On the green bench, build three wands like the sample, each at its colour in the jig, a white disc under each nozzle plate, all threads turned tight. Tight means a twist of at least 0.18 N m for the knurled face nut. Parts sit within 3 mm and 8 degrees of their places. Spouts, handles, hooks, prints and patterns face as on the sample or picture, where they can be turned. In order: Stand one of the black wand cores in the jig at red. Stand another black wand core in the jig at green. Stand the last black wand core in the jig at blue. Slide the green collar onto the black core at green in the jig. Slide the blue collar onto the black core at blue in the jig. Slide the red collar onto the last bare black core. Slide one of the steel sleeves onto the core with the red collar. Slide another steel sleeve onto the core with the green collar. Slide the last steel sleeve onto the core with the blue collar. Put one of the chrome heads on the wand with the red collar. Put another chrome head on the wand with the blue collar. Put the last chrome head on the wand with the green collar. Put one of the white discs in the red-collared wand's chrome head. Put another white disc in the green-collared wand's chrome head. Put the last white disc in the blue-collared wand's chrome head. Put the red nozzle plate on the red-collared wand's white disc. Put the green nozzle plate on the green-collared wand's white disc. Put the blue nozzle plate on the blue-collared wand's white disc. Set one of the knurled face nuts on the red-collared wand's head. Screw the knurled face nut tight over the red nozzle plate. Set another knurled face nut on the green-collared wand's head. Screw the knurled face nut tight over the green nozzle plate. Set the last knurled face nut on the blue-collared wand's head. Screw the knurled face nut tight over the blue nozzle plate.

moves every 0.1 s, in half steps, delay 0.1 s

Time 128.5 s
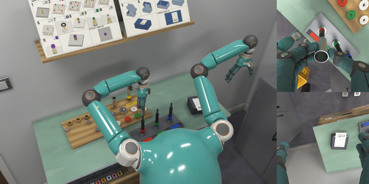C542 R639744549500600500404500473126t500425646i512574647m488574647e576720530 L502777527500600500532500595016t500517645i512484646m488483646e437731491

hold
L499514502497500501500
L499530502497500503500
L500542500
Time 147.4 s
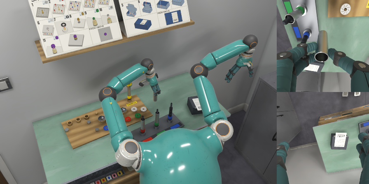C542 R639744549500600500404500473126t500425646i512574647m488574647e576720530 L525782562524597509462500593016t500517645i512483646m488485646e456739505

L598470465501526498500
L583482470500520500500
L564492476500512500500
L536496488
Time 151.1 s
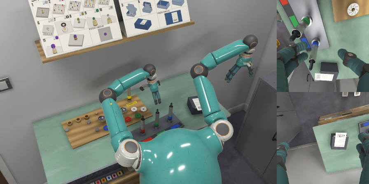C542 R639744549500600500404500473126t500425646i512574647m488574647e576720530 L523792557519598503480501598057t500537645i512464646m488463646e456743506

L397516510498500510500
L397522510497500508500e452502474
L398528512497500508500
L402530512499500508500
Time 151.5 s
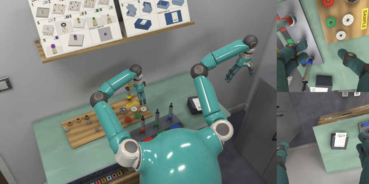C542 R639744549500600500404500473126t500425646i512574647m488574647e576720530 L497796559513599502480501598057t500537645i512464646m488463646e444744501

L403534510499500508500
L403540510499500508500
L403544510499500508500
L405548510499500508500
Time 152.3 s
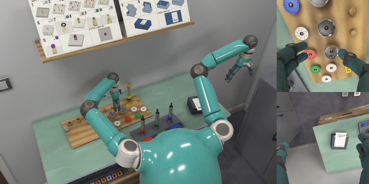C542 R639744549500600500404500473126t500425646i512574647m488574647e576720530 L457816564501600500480500598057t500537645i512464646m488463646e431753494

L469558504
L487536502
hold
hold
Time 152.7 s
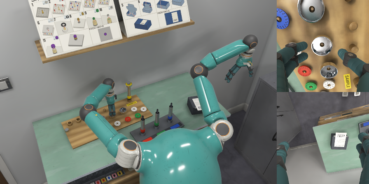C542 R639744549500600500404500473126t500425646i512574647m488574647e576720530 L450826565501600500480500598057t500537645i512464646m488463646e430759493

hold
L500518500
L501534498
L501542498
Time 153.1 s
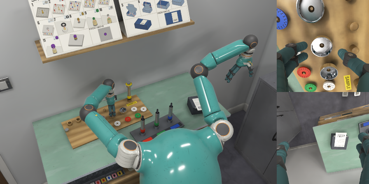C542 R639744549500600500404500473126t500425646i512574647m488574647e576720530 L450829565501600500480500598057t500537645i512464646m488463646e430759493

L502534501
L500522500
hold
hold
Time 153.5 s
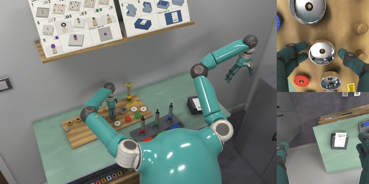C542 R639744549500600500404500473126t500425646i512574647m488574647e576720530 L450835564501600500480500598057t500537645i512464646m488463646e430763493

hold
Lt500495500i500505500m500505500
hold
Lt500495500m500505500
Lt500495500i500505500m500505500
Lt500495500m500505500
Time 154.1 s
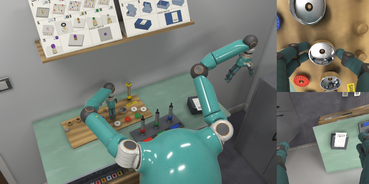C542 R639744549500600500404500473126t500425646i512574647m488574647e576720530 L450835564501600500480500598048t500533645i512468646m488468647e430763493

Lt500495500i500504500m500505500
Lt500501500i500504500m500499500
Lt500497499i500502500m500502499
Lt500492498i500504499m500506499
Lt500487497i500507498m500509498
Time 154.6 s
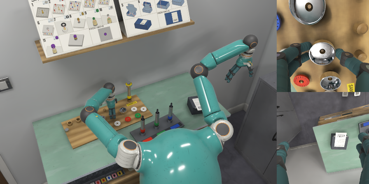C542 R639744549500600500404500473126t500425646i512574647m488574647e576720530 L450835564501600500480500598044t500531646i512471647m488469647e430763493

L500490500
L503474499i500508498m500509498
L512452491
L529432479
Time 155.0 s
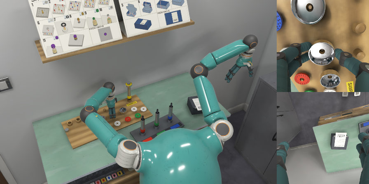C542 R639744549500600500404500473126t500425646i512574647m488574647e576720530 L450832564501600500480500598041t500529645i512471646m488470646e430762493

L546422468
L560422458
L566428452e496452488
L570432449
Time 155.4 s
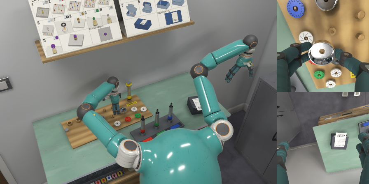C542 R639744549500600500404500473126t500425646i512574647m488574647e576720530 L460816558501600501480499598041t500529645i512471646m488470646e427753490

L574434448
L575438446
L577442445
L580446444
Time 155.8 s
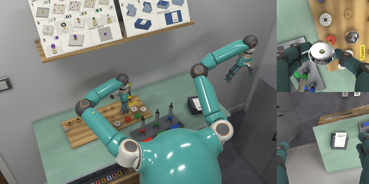C542 R639744549500600500404500473126t500425646i512574647m488574647e576720530 L475802546500600501480499598041t500529645i512471646m488470646e427744488

L580452442
L584456439
L577474445
L560498458e524486515
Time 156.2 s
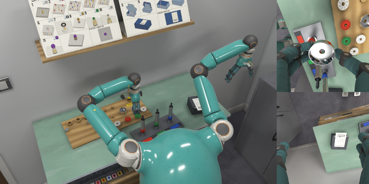C542 R639744549500600500404500473126t500425646i512574647m488574647e576720530 L493791533500600501480499598041t500529645i512471646m488470646e432737489

L540510472e517490511
L517508487e507496505
L503502497
hold
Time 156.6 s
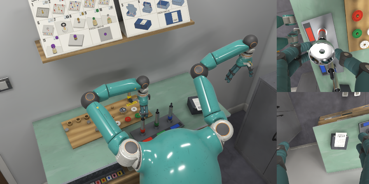C542 R639744549500600500404500473126t500425646i512574647m488574647e576720530 L502792527500600501480499598041t500529645i512471646m488470646e435735492

hold
hold
hold
L500504500499500502500
L500508500
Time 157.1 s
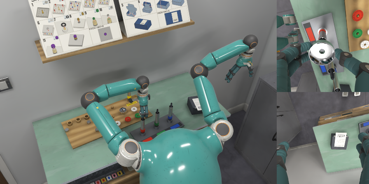C542 R639744549500600500404500473126t500425646i512574647m488574647e576720530 L502792526501600501480500598041t500529645i512471646m488470646e435735492

L500510500501500503500
L500512500
L500512500
L498510499
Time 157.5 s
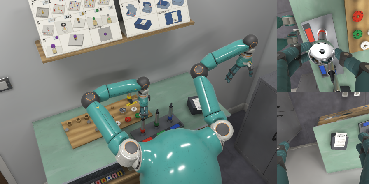C542 R639744549500600500404500473126t500425646i512574647m488574647e576720530 L502793527499600501480499598041t500529645i512471646m488470646e436735492

L498510499
L500510500
L500512500
L500510500
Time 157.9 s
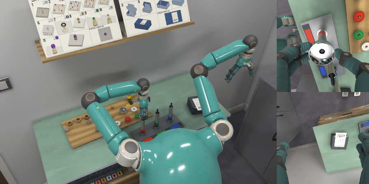C542 R639744549500600500404500473126t500425646i512574647m488574647e576720530 L502796526499600501480499598041t500529645i512471646m488470646e435737493

L500510500
L502510501
L500510500
L500510500
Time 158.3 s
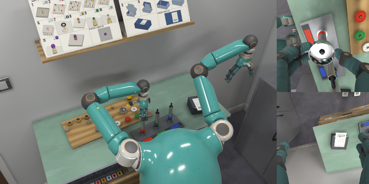C542 R639744549500600500404500473126t500425646i512574647m488574647e576720530 L502798527499600501480499598041t500529645i512471646m488470646e435738493

L500510500
L500510500
L500510500
L500510500
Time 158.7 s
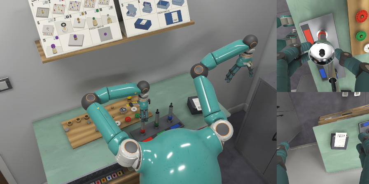C542 R639744549500600500404500473126t500425646i512574647m488574647e576720530 L502801527499600501480499598041t500529645i512471646m488470646e435739493

hold
hold
L500502500500502500500t500492498i500506499m500507499
L500502500500504500500t500497500i500502500m500502500
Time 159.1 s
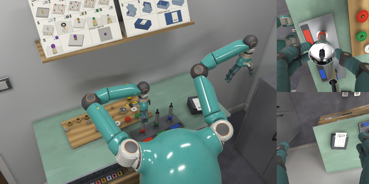C542 R639744549500600500404500473126t500425646i512574647m488574647e576720530 L502802527499600501480499598041t500529645i512472646m488470646e435739493

Lt500501500i500499500m500499500
L500494500t500502500i500498500m500498500
L497474501t500503500i500497500m500497500
L495450509500496500500t500504500i500496500m500496500
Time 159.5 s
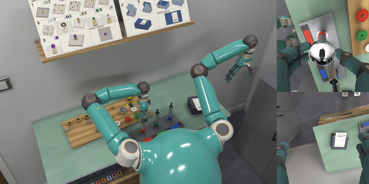C542 R639744549500600500404500473126t500425646i512574647m488574647e576720530 L502801526499600501482499598045t500531646i512470646m488469646e435739493

L481440529t500507500i500493500m500494500
L465448551
L452482568
L445518576
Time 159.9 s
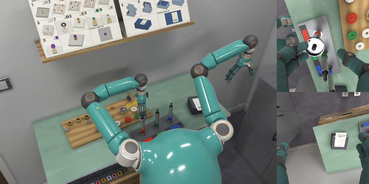C542 R639744549500600500404500473126t500425646i512574647m488574647e576720530 L498790532499600501480499598056t500537646i512464646m488464646e435735492

L445542576
L448552575500500500500
L449558571
L452564568
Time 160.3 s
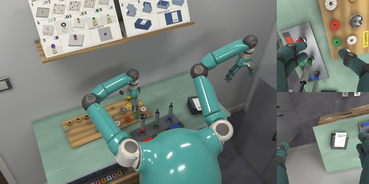C542 R639744549500600500404500473126t500425646i512574647m488574647e576720530 L488795547499600500480500598059t500539645i512463646m488463646e435742494

L454566564e513534517
L454568562e519534519
L457570561
L460572558
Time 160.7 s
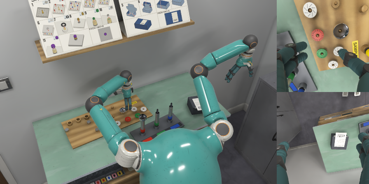C542 R639744549500600500404500473126t500425646i512574647m488574647e576720530 L476811563500600499480501598059t500539645i512463646m488463646e439750499

L467566545
L478552532
L488530517
hold
